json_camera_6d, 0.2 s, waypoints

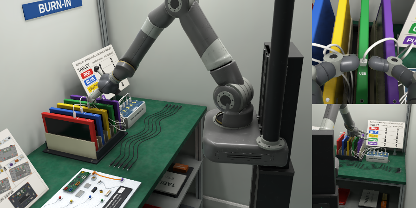R -305 -30 1608, -64 50 59, 41 -43 81, 13, tips 0 -19 158, 30 125 157, 0 17 160, -30 124 157. Base. Camera 854, -6 -91 -41
{"arm": {"position": [-0.305, -0.030, 1.608], "rotation": [-0.654, -0.753, -0.074, 0.405, -0.431, 0.806], "gripper": 0.013, "thumb": [0.000, -0.019, 0.158], "index": [0.030, 0.125, 0.157], "middle": [0.000, 0.017, 0.160], "ring": [-0.030, 0.124, 0.157]}, "base": [0.000, 0.000, 0.000]}

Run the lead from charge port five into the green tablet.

{"arm": {"position": [-0.307, -0.033, 1.611], "rotation": [-0.821, -0.562, 0.102, 0.406, -0.449, 0.796], "gripper": 0.013, "thumb": [0.000, -0.019, 0.158], "index": [0.030, 0.125, 0.157], "middle": [0.000, 0.017, 0.160], "ring": [-0.030, 0.125, 0.156]}, "base": [0.000, 0.000, 0.000]}
